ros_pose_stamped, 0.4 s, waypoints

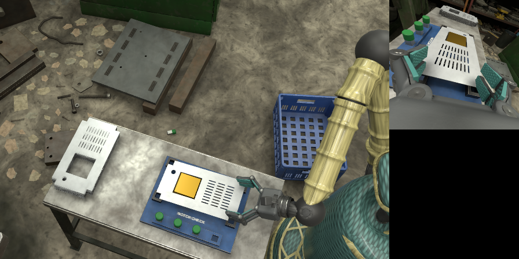R 443 211 683, 88 26 -41, 29 -96 0, 103. Base. Camera 311 658 1927, 26 -40 -88, -81 -58 2
pose: {position: {x: 0.4435, y: 0.2108, z: 0.6829}, orientation: {x: -0.830, y: -0.122, z: -0.538, w: 0.077}}
gripper: {position: 0.1034}
base: {forward: 0.0000, left: 0.0000, turn_left: 0.000}

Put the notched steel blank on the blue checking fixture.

pose: {position: {x: 0.4430, y: 0.2106, z: 0.6706}, orientation: {x: -0.827, y: -0.122, z: -0.544, w: 0.077}}
gripper: {position: 0.0936}
